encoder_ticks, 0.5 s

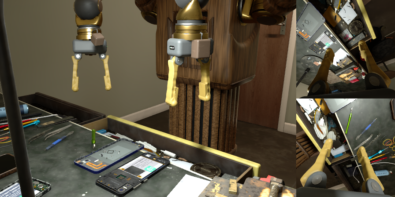R joints 127 -5 26 82 -20 -38 -19, 542 -36 126, 12 15 -98, 79 -61 1, 70. L joints 117 40 53 95 109 70 -66, 504 251 140, 0 1 -100, -94 35 0, 70. Torso joints 334. Camera 989 571 296, -72 -64 -27, -67 74 0
3491,1992,2342,2977,1822,1614,1828,70,3379,2506,2653,3123,3285,2849,1302,70,334

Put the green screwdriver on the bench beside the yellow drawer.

3515,2008,2342,3007,1823,1610,1824,70,3379,2506,2653,3124,3284,2848,1303,70,334
